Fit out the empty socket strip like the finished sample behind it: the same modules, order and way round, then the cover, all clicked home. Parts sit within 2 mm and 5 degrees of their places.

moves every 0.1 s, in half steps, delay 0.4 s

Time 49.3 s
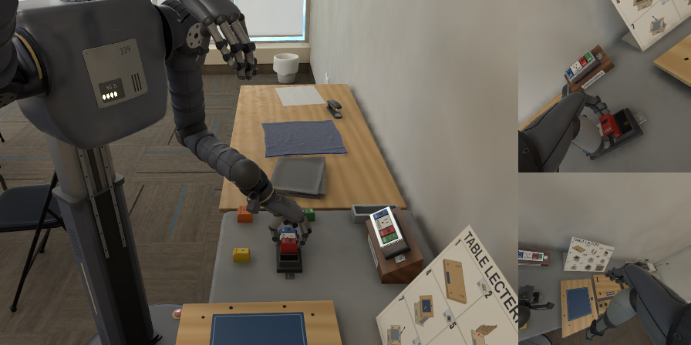C530 R483553432500600500581500441096t515488623i521606624m504606625r487607622l472604602e427503374 L513680468500600500400500497038t515480624i524427625m507426625r489457556l478458551e443632536

L500524500
hold
L498508502t506458484
L498504502
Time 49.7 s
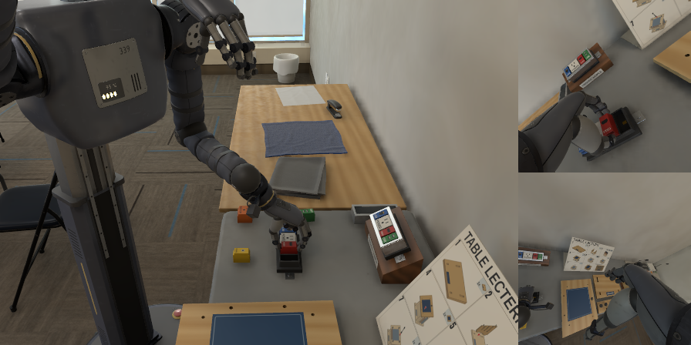C530 R482553433500600500581500441096t515488623i521606624m504606625r487607622l472604602e427503374 L513683468501600500400501497038t515479624i524427625m507426625r489457556l478458551e443632536

L500500500
hold
L498500500
hold
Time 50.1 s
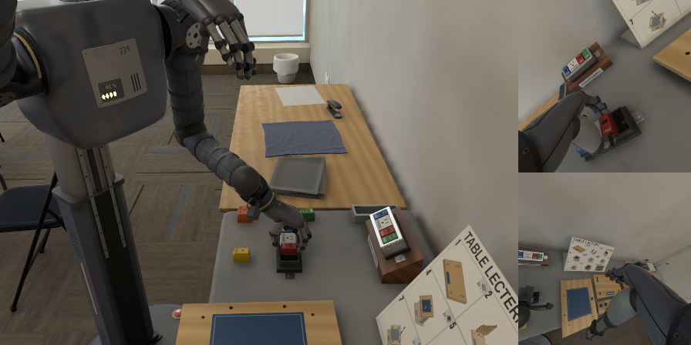C530 R482553433500600500581500441096t515488623i521606624m504606625r487607622l472604602e427503374 L513683468501600500400501497038t515480624i524427625m507426625r489457556l478458551e443632536

hold
L500500500t503478495i499511498m499511497
Lt500499500i500501500m500501500
Lt500501500i500498500m500499500
Lt500502500i500497500m500497500
Lt500503500i500496500m500496500
